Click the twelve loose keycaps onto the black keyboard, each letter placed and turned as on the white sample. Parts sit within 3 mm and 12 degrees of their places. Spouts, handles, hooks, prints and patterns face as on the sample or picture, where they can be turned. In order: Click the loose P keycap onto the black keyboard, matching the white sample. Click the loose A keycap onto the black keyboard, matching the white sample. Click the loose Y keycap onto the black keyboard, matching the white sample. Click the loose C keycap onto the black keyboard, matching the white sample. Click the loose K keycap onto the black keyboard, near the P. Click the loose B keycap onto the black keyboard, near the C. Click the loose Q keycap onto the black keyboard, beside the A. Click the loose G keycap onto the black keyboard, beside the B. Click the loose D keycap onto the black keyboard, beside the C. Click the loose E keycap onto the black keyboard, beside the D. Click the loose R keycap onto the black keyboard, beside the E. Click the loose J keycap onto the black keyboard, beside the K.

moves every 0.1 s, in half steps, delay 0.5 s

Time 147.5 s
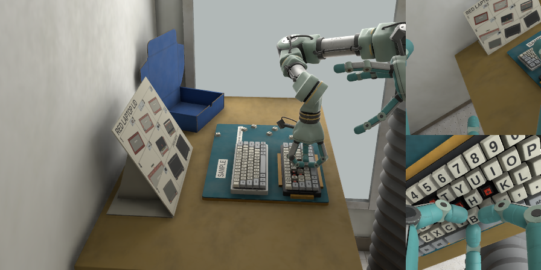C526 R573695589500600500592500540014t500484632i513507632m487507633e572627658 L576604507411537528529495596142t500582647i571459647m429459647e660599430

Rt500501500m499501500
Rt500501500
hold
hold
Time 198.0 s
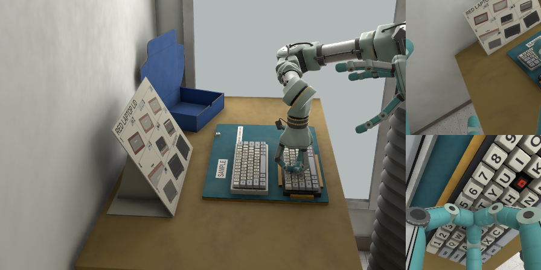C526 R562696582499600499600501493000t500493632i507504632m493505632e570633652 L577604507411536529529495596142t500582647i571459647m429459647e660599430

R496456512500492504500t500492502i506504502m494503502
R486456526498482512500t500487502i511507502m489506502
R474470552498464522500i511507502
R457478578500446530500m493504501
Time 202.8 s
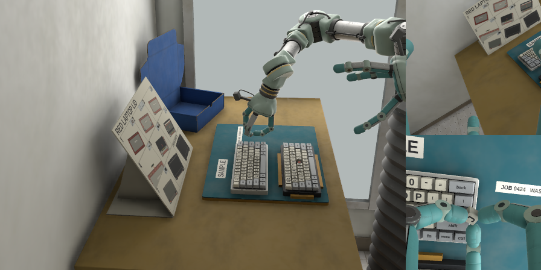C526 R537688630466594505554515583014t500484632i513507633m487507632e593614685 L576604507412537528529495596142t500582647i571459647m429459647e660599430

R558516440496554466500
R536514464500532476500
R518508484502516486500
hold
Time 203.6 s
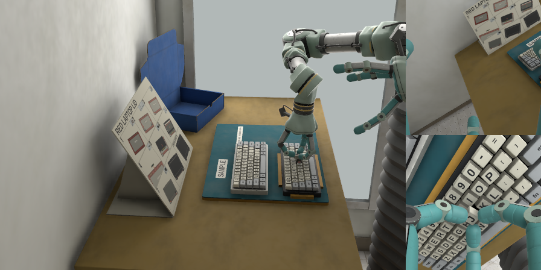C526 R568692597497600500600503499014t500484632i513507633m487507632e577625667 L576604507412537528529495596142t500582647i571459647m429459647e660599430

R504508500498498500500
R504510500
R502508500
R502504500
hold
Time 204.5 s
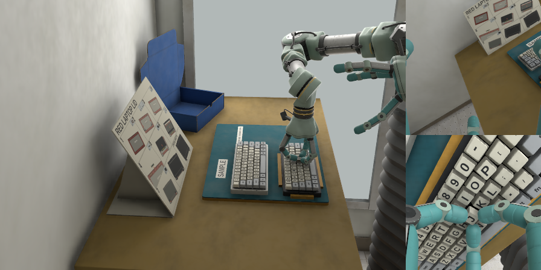C526 R569694597500600500600500498014t500484632i513507633m487507632e577626666 L576604507411537528529495596142t500582647i571459647m429459647e660599430

Rt500501499i498499499m502499499
Rt500499500i501500500m499500500
Rt500499500i501501500m499501500
Rt500499500
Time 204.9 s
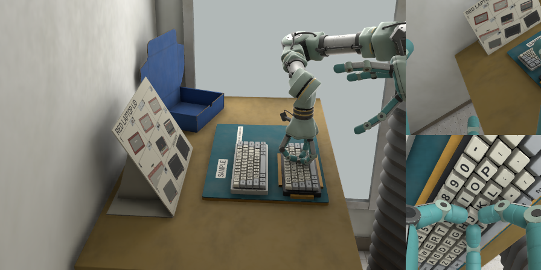C526 R569695597500600500600500498014t500484632i513507632m487507632e577626666 L576604507411537528529495596142t500582647i571459647m429459647e660599430

hold
Ri501501500m499501500
hold
hold
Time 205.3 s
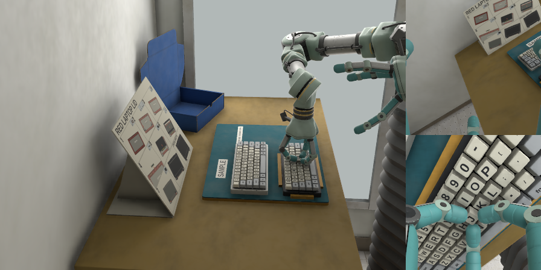C526 R570695597500600500600500498015t500484632i513507633m487507632e577626666 L576604507411537528529495596142t500582647i571459647m429459647e660599430

Rt500500501
hold
hold
hold
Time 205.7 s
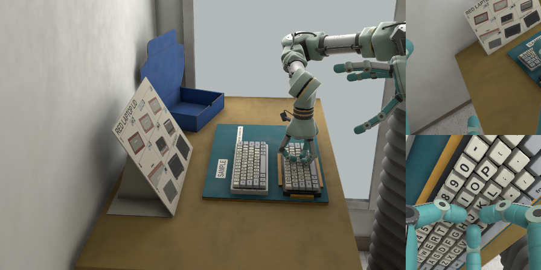C526 R570695597500600500600500498017t500483632i514508632m486508632e577626666 L576604507412537528529495596142t500582647i571459647m429459647e660599430

hold
R500494500t500503500i498499500m502499500
R498490500t500505500i496497500m504497500
Rt500505500
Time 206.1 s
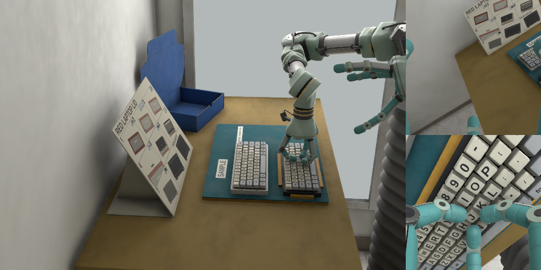C526 R570695597500600500600500498018t500483632i514509633m485509632e577626666 L576604507412537528529495596142t500582647i571459647m429459647e660599430

R500496500t500505500i496497500m504497500
R502502500t500505500i495498500m504498500
R502504500t500505500i495498500m504498500
R502504500500492500500t500505500i495498500m505498500
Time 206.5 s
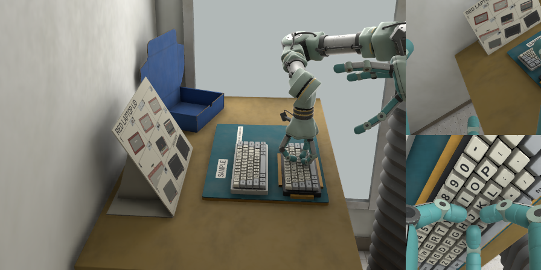C526 R570695597500600500600500498017t500483633i514508633m486508632e577626666 L576604507412537528529495596142t500582647i571459647m429459647e660599430

R502504500500486500500t500505500i496497500m505498500
R504520500500486500500t500502499i498498499m502499499
R504538500t500504497i495496496m505497496
R504542502t500506496i492494494m508495494
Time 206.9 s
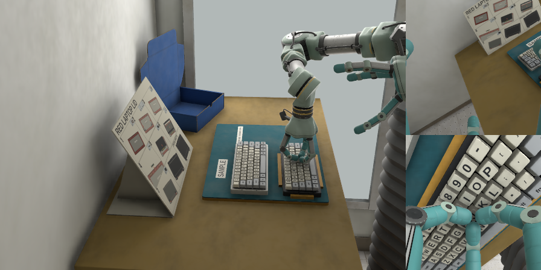C526 R569694597500600500600500498005t500490633i509505633m490505633e577626666 L576604507411537528529495596142t500582647i571459647m429459647e660599430

Rt500507497i491494495
R502534502
hold
hold
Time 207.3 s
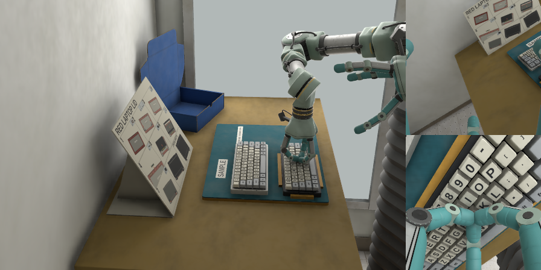C526 R569695597500600500600500502000t500493634i507505634m493504634e577626666 L576604507411537528529495596142t500582647i571459647m429459647e660599430

R502498502t500505499i491495497
R502466502t500491509i505502510m494504510
R500452502500500502500t500459520i537521521m462522521
R498444502498500508500t500433515i559534515m442534515
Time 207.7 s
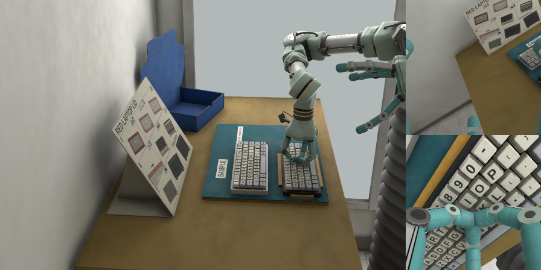C526 R569696597499600499600501504000t500494631i507504630m493503630e577627666 L577604507411537528529495596142t500582647i571459647m429459647e660599430

R496432504498500516500t500441506i553531505m449530505
R492416506498500522500t500463496i541524492m463522494
R482392506496500528500t500484496i517510495m484509495
R478378504494500532500i506503498
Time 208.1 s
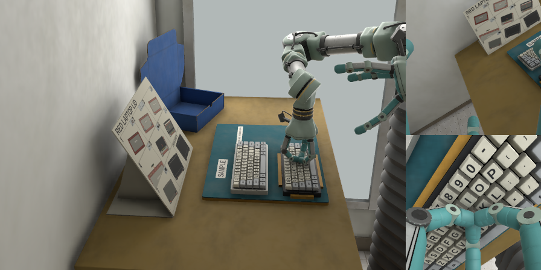C526 R569695597500600500600500505000t500493634i507504634m493504634e576626665 L576605507412537528529495596142t500582647i571459647m429459647e660600430

R476370504494500534500t500497499
R476368504494500536500
R478376506496500532500
R482392506496500528500i499500500
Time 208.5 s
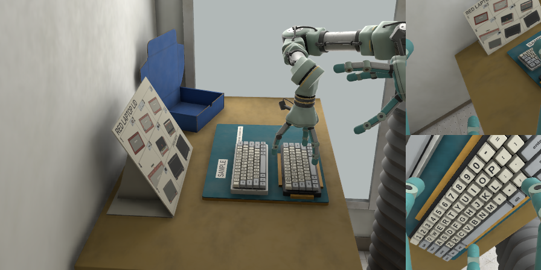C526 R567684597492600499600508505134t500425649i565538649m436537649e577621667 L576604507411537528529495596142t500582647i571459647m429459647e660599430

R486418504496500522500
R492444502498500514500
R496470500500500508500
hold
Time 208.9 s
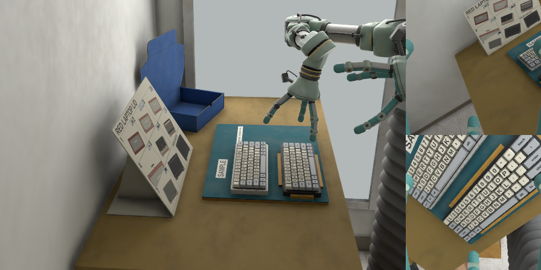C526 R562662598473596496596527504142t500418646i572541646m429541646e578611670 L576604507412537528529495596142t500582647i571459647m429459647e660599430

hold
hold
hold
hold
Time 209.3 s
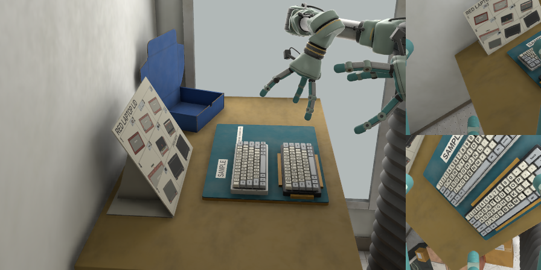C526 R559646599459591493591541503142t500418646i571541646m429541646e578605671 L576604507411537528529495596142t500582647i571459647m429459647e660599430

hold
hold
hold
hold
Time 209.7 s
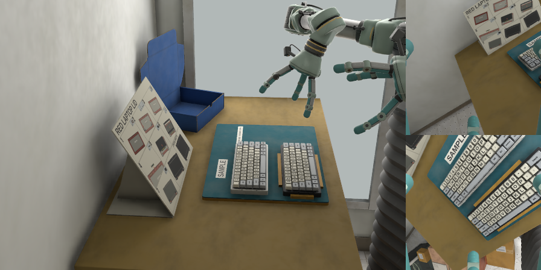C526 R559645599458591494591542503142t500418646i571541646m429541646e578604671 L576604507412537528529495596142t500582647i571459647m429459647e660599430

hold
hold
hold
hold
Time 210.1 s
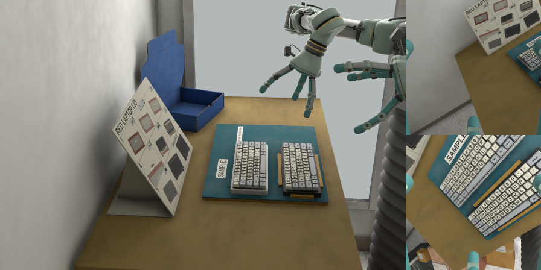C526 R559645599458591494591542503142t500418646i571541646m429541646e578604671 L576604507412537528529495596142t500582647i571459647m429459647e660599430

hold
hold
hold
hold
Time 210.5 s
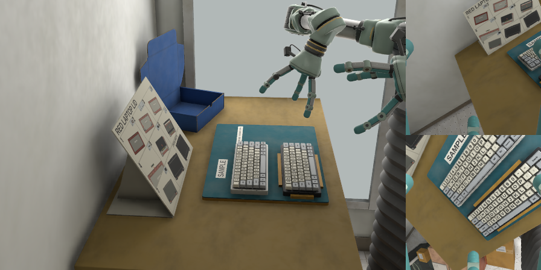C526 R559645599458591494591542503142t500418646i571541646m429541646e578604671 L576604507412537528529495596142t500582647i571459647m429459647e660599430

done
